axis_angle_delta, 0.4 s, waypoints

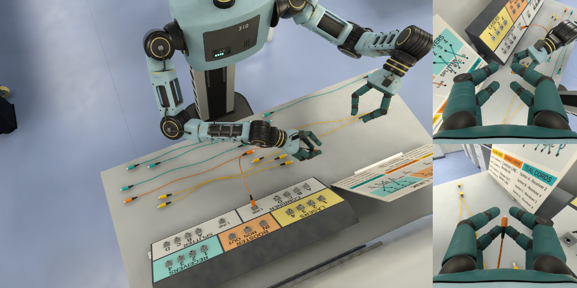R 524 144 109, 42 80 -43, 87 -49 -5, 14, tips 19 -15 131, 19 15 131, -19 7 129, -19 -13 130. L 525 240 299, 36 -61 -71, -86 -50 0, 20, tips 19 18 131, 19 -18 131, -19 -17 131, -19 17 131. Base. Camera 768 -290 1075, -37 12 -92, 37 93 -3

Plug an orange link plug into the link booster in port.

right position: 2.5 -11.4 6.5; rotation: -0.34 0.40 -0.85 24.8; gripper: 1.3; thumb: 0.0 0.0 0.0; index: 0.0 0.0 0.0; middle: 0.0 -0.5 -0.2; ring: -0.5 0.5 -0.2
left position: 0.0 0.0 0.0; rotation: 0.97 0.05 0.23 0.1; gripper: 2.0; thumb: 0.0 0.0 0.0; index: 0.0 0.0 0.0; middle: 0.0 0.0 -0.1; ring: 0.0 0.0 0.0
base: 0.0 0.0 0.0
